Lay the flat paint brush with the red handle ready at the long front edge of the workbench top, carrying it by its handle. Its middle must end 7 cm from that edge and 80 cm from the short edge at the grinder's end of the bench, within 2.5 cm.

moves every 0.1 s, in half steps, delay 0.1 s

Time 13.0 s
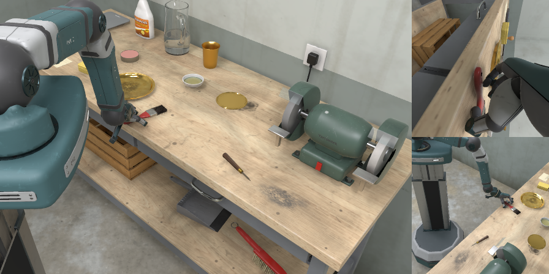C538 R450713544557567546441495580028t514518607i516577608m506544570e435593468

hold
hold
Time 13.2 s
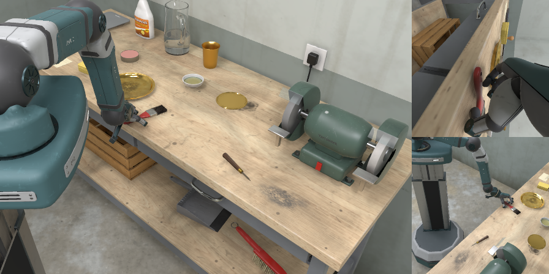C538 R450713544558567547441495580029t515516607i516577608m506544573e435593468

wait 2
R499498499
Rt502499500
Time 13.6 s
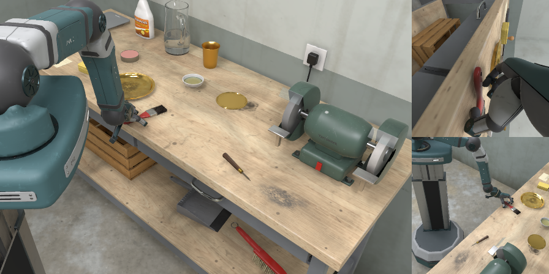C538 R450713544558567546441496580029t515516607i516577608m506543574e435593468

R500496500
R501490499
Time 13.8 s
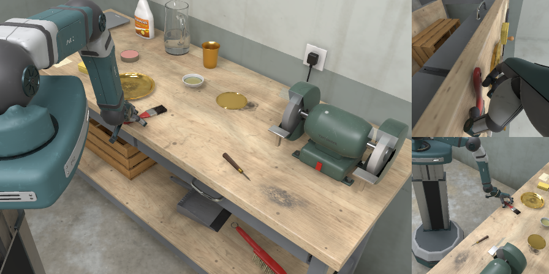C538 R450712543557567546440495580029t516516607i516577608m506543574e435592468

R501480499
R500466497t499500500
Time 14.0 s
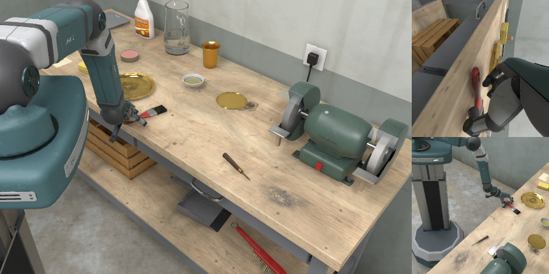C538 R450711543557567546441495580029t517516607i516577608m506543574e435592468

R498454493
R497438483
